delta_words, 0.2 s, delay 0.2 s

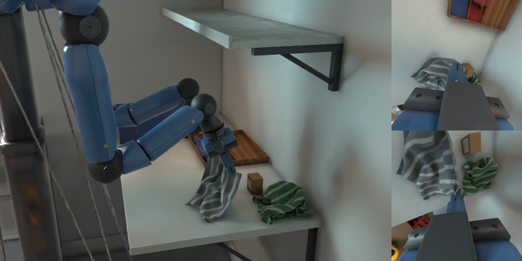R 101 553 1138, 36 93 8, 90 -37 21, 2. L 53 554 1342, 36 93 8, 90 -37 21, 2. Base. Camera 709, 0 35 94, 100 1 0

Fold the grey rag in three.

R left 9 up 33 away 14 tipaway 2 tipright 8 close 2 L left 9 up 33 away 19 tipaway 2 tipright 8 close 2 B500500500
